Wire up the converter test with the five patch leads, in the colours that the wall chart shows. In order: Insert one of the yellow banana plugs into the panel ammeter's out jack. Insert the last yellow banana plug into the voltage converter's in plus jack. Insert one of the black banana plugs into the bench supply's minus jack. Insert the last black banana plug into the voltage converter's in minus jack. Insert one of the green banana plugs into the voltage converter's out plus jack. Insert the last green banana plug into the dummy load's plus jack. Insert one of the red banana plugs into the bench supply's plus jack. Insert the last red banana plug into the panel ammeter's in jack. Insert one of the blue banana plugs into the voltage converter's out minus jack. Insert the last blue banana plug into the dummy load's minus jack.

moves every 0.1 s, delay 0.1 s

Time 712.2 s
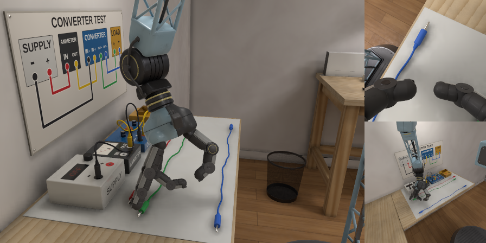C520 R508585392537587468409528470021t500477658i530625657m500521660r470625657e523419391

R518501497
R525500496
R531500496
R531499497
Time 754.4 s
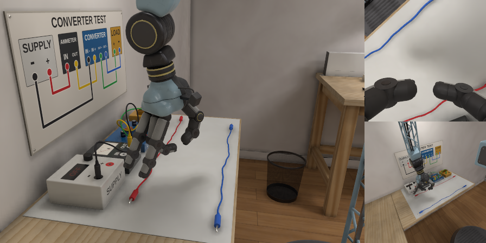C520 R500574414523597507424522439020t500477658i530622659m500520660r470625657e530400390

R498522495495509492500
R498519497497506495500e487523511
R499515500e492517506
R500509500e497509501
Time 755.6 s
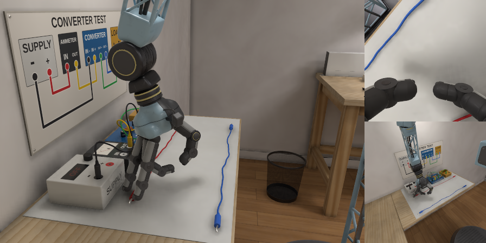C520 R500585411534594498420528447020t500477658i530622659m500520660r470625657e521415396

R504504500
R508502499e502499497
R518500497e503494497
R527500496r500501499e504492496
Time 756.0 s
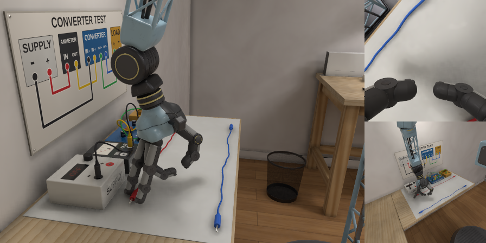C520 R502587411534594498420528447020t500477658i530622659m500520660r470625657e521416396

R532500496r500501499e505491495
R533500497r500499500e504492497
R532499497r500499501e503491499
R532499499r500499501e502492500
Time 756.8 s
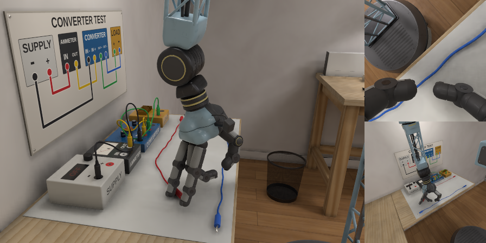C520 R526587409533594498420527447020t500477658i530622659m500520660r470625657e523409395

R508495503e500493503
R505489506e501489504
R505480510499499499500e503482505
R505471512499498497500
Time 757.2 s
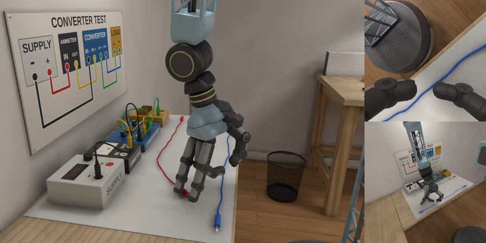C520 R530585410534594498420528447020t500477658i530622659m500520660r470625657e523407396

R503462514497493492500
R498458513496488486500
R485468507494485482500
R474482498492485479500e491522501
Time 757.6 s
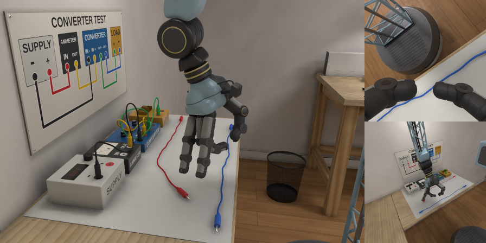C520 R531569415545589498430534437020t500477658i530622659m500520660r470625657e526397398

R468495493490488477500
R466502492487492477500
R468506492483500481500
R469508493480508486500
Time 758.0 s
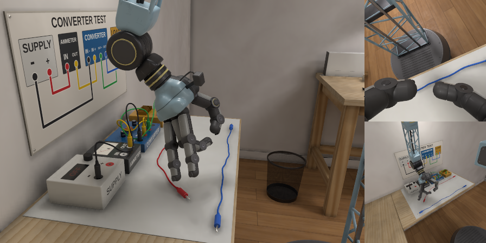C520 R519567412569572494452540422020t500477658i530622659m500520660r470625657e519409403

R471510493480516493500e471535561
R472513493481521499500e478524560
R475516492484523505500
R477518493486524510500
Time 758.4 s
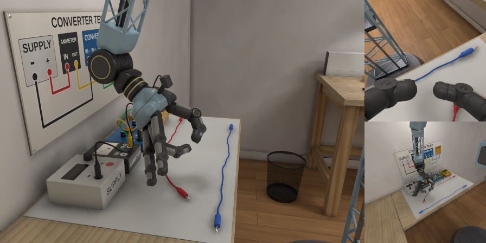C520 R509570409571562467442526423020t500477658i530622659m500520660r470625657e508423424

R480521493490523515500
R483523494494521519500
R488523494499515520500
R493521496503509519500e500490514
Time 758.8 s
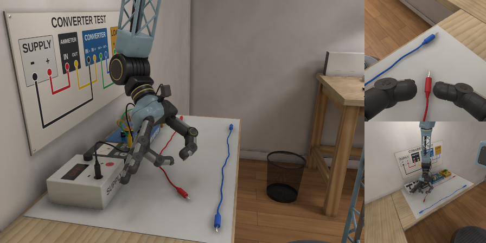C520 R499579406542567439417501444020t500477658i530622659m500520660r470625657e505423444

R496518497506503515500e501491502
R498516498506501511500e501495498
R498513499504500507500
R500511501502500504500
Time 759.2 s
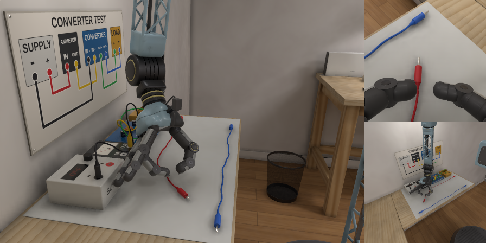C520 R497587405526577442416489447020t500477658i530622659m500520660r470625657e505420447

hold
R500502500
hold
hold
hold
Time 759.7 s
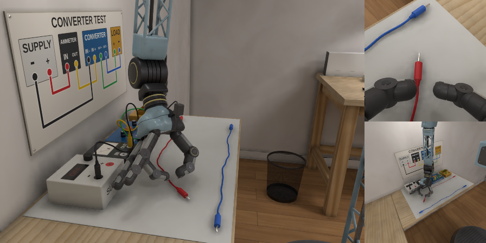C520 R497589405525578443416487447020t500477658i530622659m500520660r470625657e505422447

R501501499
R503502498
R504503498
R504503498
R504503498
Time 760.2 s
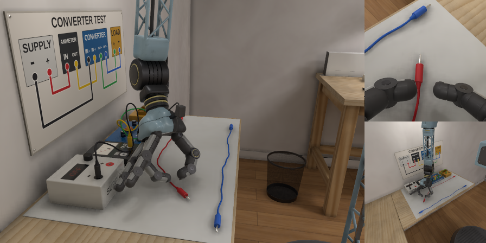C520 R498590404525578443416487447020t500477658i530622659m500520660r470625657e505422447

R505504498
R505504498
R504504498
R504503498
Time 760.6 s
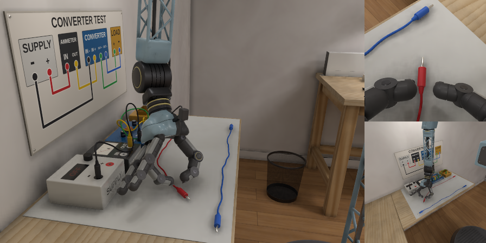C520 R500591403525578443416487447020t500477658i530622659m500520660r470625657e504423447

R504504498500500499500
R504505498
R503505499
R501505499
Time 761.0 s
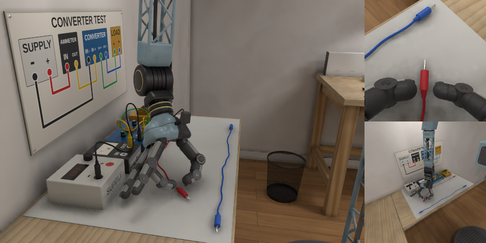C520 R501593402525578443416488447020t500477658i530622659m500520660r470625657e504425447

R500505500
R500505500
R500505500
R500504500
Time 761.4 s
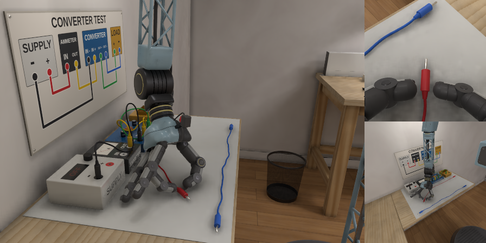C520 R501595402525578443416488447020t500477658i530622659m500520660r470625657e504427447

R501504500
R500500500
hold
Rt500499502
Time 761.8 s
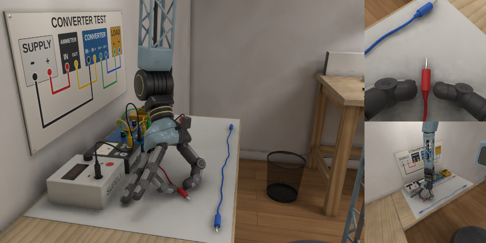C520 R501595402525578443416488447019t500478657i530622659m500520660r470625657e504428447

Rt500500501
hold
Rt500499501
Rt500502500i500502498m500498500
Rt500505500m500496500
Rm500496500
Rt500504500i500503497m500496500
Rt500503500m500496500
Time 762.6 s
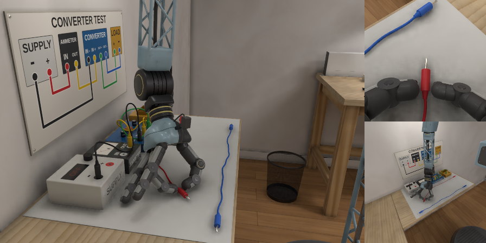C520 R501596402525578443416488447014t500480658i530621660m500518660r470625657e504428447

Rt500503500m500496500
Rt500503500m500496500
Rt500501500m500500501
Rt500502498i500502498m500495497r500497502
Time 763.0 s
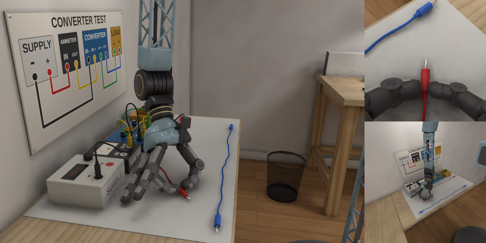C520 R501596402525578443416488447006t500484658i530621660m500513660r470625657e504428447

Rt500505496i500499501m500490494r500493506
Rt500508495i500495504m500486491r500493506
Rt500505497i500492506m500491495r500492506
R501499501i500492506m500489494r500492506
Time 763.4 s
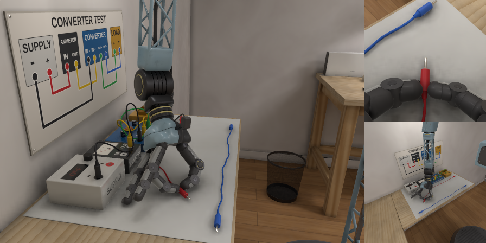C520 R501596402525578443416488447006t500484658i530618663m500513660r470621660e504428448

Rt500507496i500492505m500488493r500492506
Rt500508495i500493504m500486492r500492506
Rt500509495i500494504m500485491r500492506
Rt500509494i500493504m500484490
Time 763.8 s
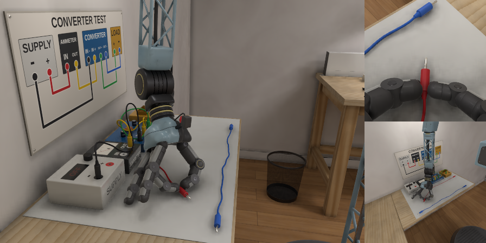C520 R501595402525578443416487447006t500484658i530607670m500513660r470617663e504427448

Rt500510494m500483490r500492506
Ri500497502
Ri500497501
hold
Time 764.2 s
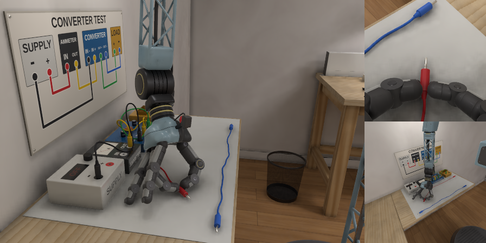C520 R501595402524578442416487447005t500484658i530600674m500513660r470616664e504427449

hold
R501498500t500513493i500497501m500480488r500492506
R501494499t500513492i500496502m500479487
R500488499503499497500t500514492
R499483499506497496500m500478486
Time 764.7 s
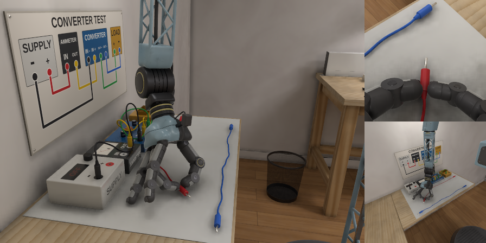C520 R502594402525578443416488447005t500484658i530596676m500513660r470611668e504426449

R498478498509495493500t500510494i500498501m500483490e508477459
R498476498513492490500t500511493i500499500m500482489e511479450
R497473498517489490500t500512492m500480487e515478444
R497471498519485493500t500514492m500478486e519476442
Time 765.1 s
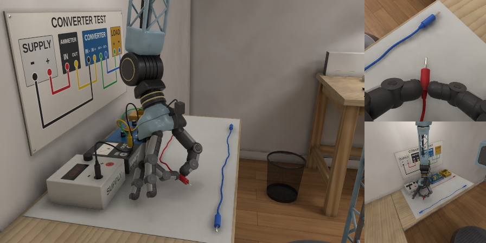C520 R501586402534581453419500442005t500484658i530594677m500513660r470608670e507418435

R497468497520482499500e524472440
R497468497519480504500e531468437
R497467497517479510500e537464437
R497468498514479514500e541461442
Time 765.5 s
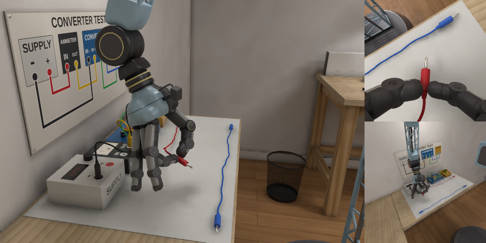C520 R500573402543589487435521426005t500485659i530594676m500513661r470608670e515407413

R496468499512480516500
R495469501511481518500
R491471501510481519500
R489472502509481521500
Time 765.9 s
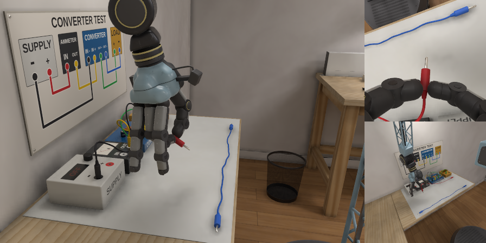C520 R498562402525596508450521416005t500485659i530594676m500513661r470608670e531392393

R486475503508482521500
R482478505507482521500
R478482506506482521500
R476486507506481522500
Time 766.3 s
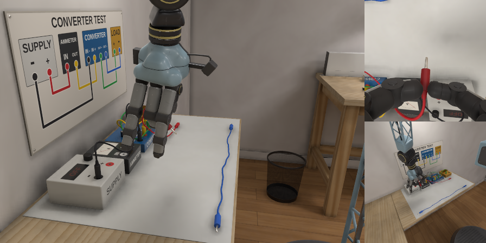C520 R491551404491597522468518407005t500485659i530594676m500513661r470608670e547381381

R475489507505481522500
R475491507504481521500
R473494508502480521500
R472498509501479520500e494516495
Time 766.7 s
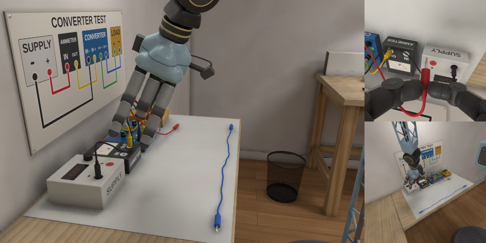C520 R481547406462590521485517403005t500485659i530594676m500513661r470608670e556381372

R472502510500478519500e481520504
R471505509499477518500e471523512
R473511508497476515500e462528520
R476518507494475513500
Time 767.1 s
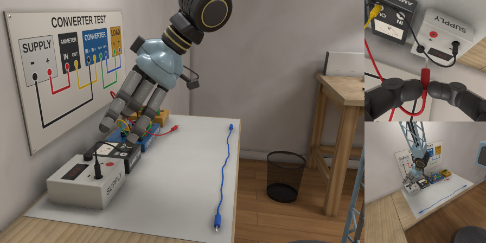C520 R468547409435575504513517402005t500485659i530594676m500513661r470608670e550388373

R482524506492475510500
R488529505490474507500
R493528504489476503500
R496526504489479501500
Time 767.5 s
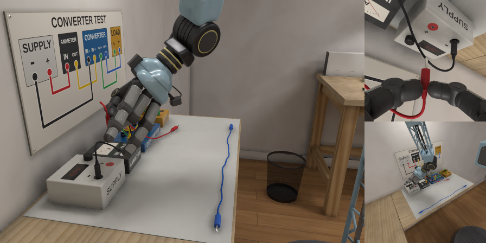C520 R461556410430566474543510411005t500485659i530594676m500513661r470608670e532402385

R498523503491483499500
R500523502493487499500
R500519501496492499500
R500514501t500512492m500480487
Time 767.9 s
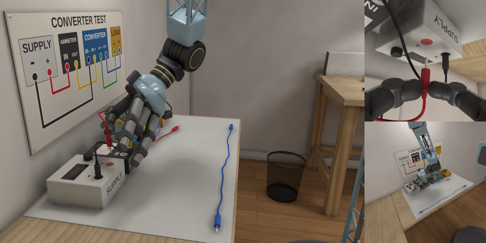C520 R460565410438563453561501421005t500485659i530594676m500513661r470608670e520415398

R500507500499499500500t500510493m500482489
Rt500507496i500498501m500487493r500498501
Rt500506496i500499501m500489493r500499500
hold
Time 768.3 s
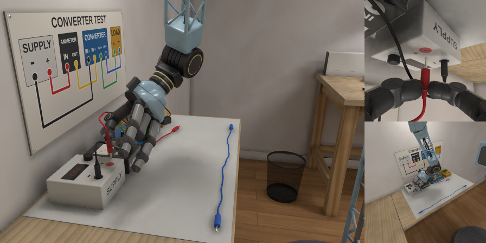C520 R460568410439563451562500422005t500485659i530593677m500513661r470606671e518419400

Ri500501500r500498501
R501501501i500501499r500495503
R500503501500500502500
R499506500499500504500
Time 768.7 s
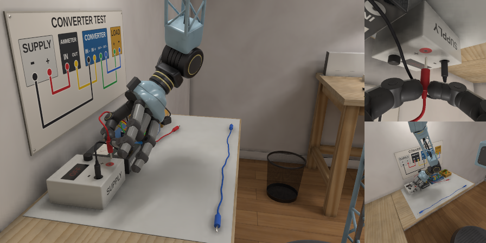C520 R461568410439563451562500422005t500485658i530594677m500513661r470603673e518419401

R499507499499500504500
R499506500499500503500
R499505500
R500505501
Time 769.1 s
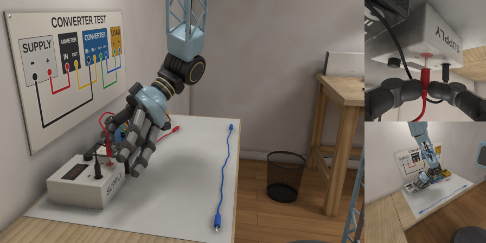C520 R460571410436559451562502422005t500485658i530594676m500513661r470601674e517423401

R500504500
R501503500
hold
hold
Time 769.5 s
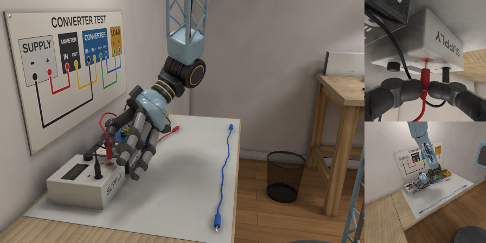C520 R460572410436559451562502422005t500484658i530594676m500513660r470601674e517425401

R500500500
R500501500t500509495i500501500m500486492
Rm500485492
Rr500499500
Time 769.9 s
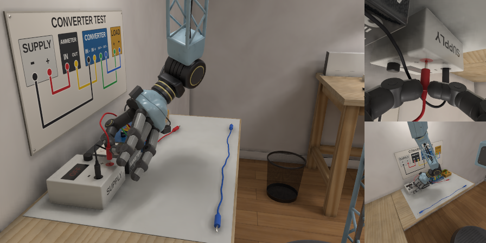C520 R460573410436559451562502422005t500485658i530595676m500513660r470601674e517426401

R500502500i500499500
hold
R500503501t500511493m500482489r500497501
R500504501t500513492m500479487
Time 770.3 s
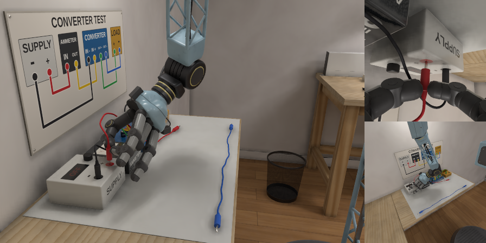C520 R460573410436559451562502422005t500484658i530594676m500513661r470600674e517426401

R500505500t500515491m500477485r500496502
R500505500t500517489m500474482r500497501
R500505500t500518488m500472480
R500505500t500519487m500471479
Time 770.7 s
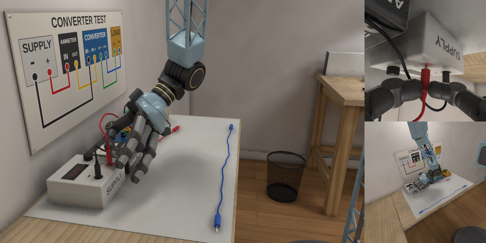C520 R460574410436559451562502422005t500485659i530594676m500513661r470595676e517427401

R500505500
R500506500
R500507500
R500508500
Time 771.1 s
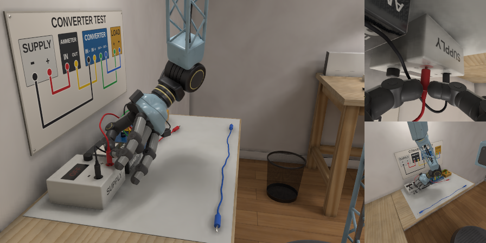C520 R460575410436559450562502422005t500485659i530594676m500513660r470595676e517428401

R500508500
hold
R500502500
hold
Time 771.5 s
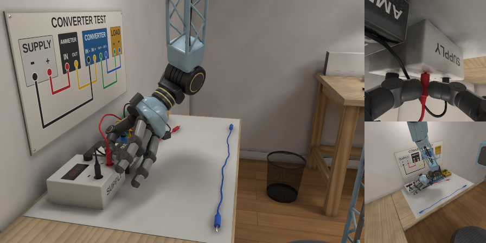C520 R460577410436559451562502422005t500485659i530594676m500513660r470595676e516430401

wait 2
Rt500518488i500503499m500473482r500503499
Rt500509493i500513493m500485490r500514493
R500500501t500499498i500525485m500499498r500521488
Rt500496499i500521487m500505499
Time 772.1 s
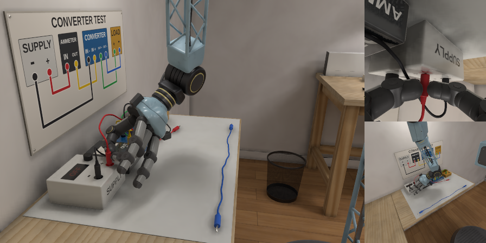C520 R460577410436559451562502422005t500484659i530602672m500512660r470603672e516430401

Rt500495499i500514490m500506500r500516489
Rt500496500i500509493r500511491
Rt500498500m500502501
hold
